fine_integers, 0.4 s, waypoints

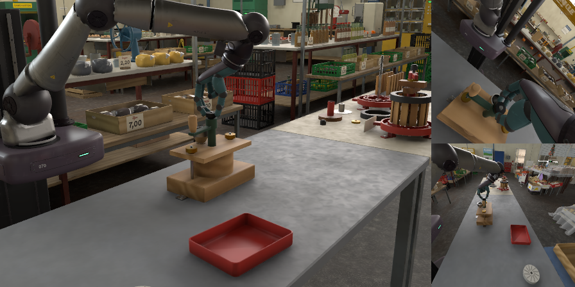R 426 303 203, 0 1 -100, -99 -10 0, 20, tips 14 28 124, 24 64 125, 6 63 125, -10 42 56, -22 42 51. Base. Camera 1155 -554 446, -62 74 -28, 77 64 -1
42554,30344,20264,-23252,21026,160,2020,1411,2837,12398,2434,6418,12479,566,6296,12475,-1043,4215,5642,-2187,4212,5099,0,0,0

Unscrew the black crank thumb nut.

42554,30344,20464,-22195,22232,-43,2381,1417,2584,12418,2415,6626,12482,566,6596,12476,-1042,4136,5622,-2109,4109,5193,-57,-36,-2
